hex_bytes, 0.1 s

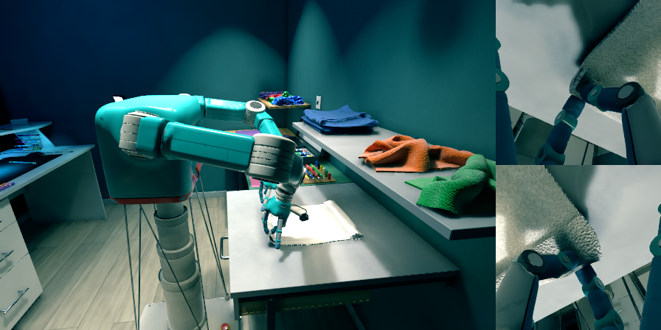R 56 500 748, -34 94 -1, -92 -34 -20, 1, tips 0 -9 122, 85 0 117, 0 5 125, -76 0 122. L 50 501 968, -35 94 -1, 93 34 -13, 0, tips 0 12 122, 85 0 118, 0 -2 124, -85 0 118. Base. Camera 1298, -1 33 94, 100 3 0

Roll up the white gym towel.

80B7D17F17287DA800FFF80080080080080080080080080080080080080A82E7F88CB7E07FEFFF800800800800800800800800800800800800800800800
